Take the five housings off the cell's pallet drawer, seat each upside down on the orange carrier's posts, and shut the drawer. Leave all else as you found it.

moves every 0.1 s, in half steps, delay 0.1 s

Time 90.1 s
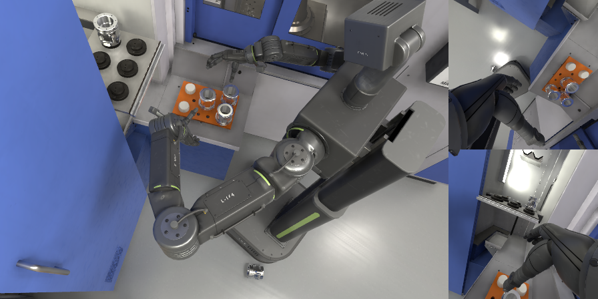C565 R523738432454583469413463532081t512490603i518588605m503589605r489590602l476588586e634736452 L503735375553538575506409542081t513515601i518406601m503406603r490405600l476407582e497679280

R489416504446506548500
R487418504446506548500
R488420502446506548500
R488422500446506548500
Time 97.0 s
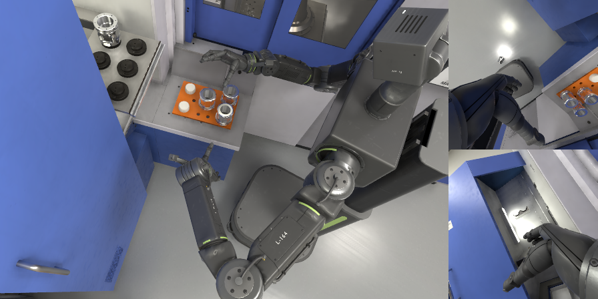C565 R517706406436507424430455555081t512490603i518588605m503589605r489590602l476588586e628745437 L518737346535540585495411544081t513515601i518406601m503406603r490405600l476407582e532680252

B474488554
B470486562
B466485569
B464484574
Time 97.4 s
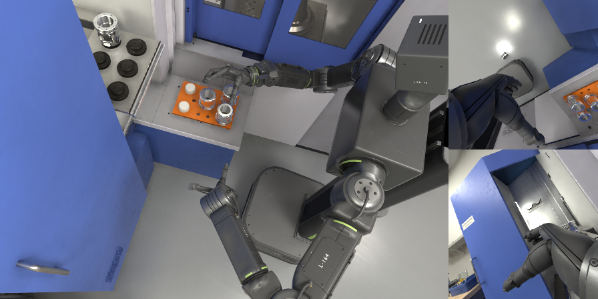C565 R521706388449507414422455543081t512490603i518588605m503589605r489590602l476588586e626745436 L532737328522540589488410543081t513515601i518406601m503406603r490405600l476407582e560680239

B464483576
B464482576
B464483574
B466485569
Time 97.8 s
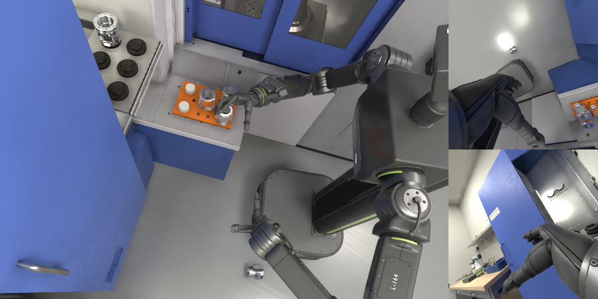C565 R532706363469507405414454524081t512490603i518588605m503589605r489590602l476588586e623745434 L556737307501540592479410539081t513515601i518406601m503406603r490405600l476407582e604680227

B470486563
B474488554
B479491544
B485494532
